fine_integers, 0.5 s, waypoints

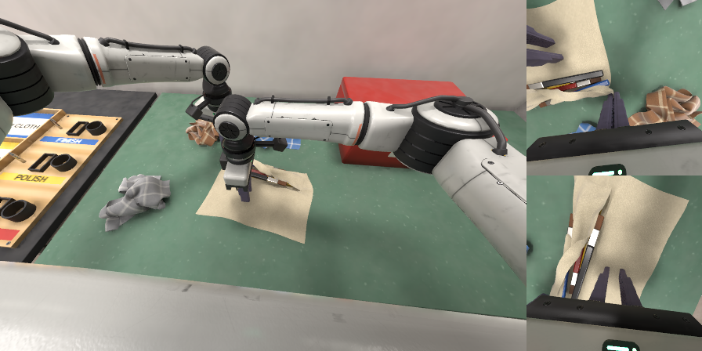R 404 83 813, 0 0 -100, -100 1 0, 23. L 553 161 831, 0 0 -100, 28 96 0, 2. Base. Head 6 54. Camera 142 7 1275, 58 6 -81, 10 -99 0
40430,8261,81309,22027,-22340,34,2323,55288,16122,83089,4439,31085,59,209,0,0,0,1008,9494

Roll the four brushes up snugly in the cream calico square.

40431,8265,80907,22005,-22311,12,2326,56019,16567,82985,4436,31089,55,297,0,-6,-2,1012,9488
